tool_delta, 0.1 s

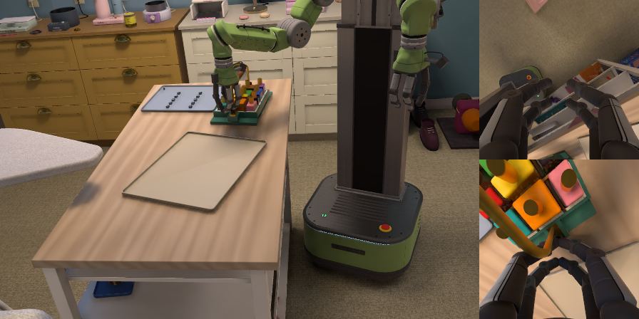R -106 696 1590, -2 100 -2, 67 0 -75, 0, tips 18 -6 146, 18 6 146, -18 5 147, -18 -6 146. L 390 562 1217, -1 100 0, -72 -1 -69, 22, tips 18 19 146, 18 -19 146, -18 -19 146, -18 19 147. Base. Camera 768, -5 49 87, 100 9 0

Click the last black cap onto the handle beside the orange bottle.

R502500513500500500501t500505498i500491497m500491496r500509497 L501500500500500500501t500500500i500500500m500500500r500499500 B500500500
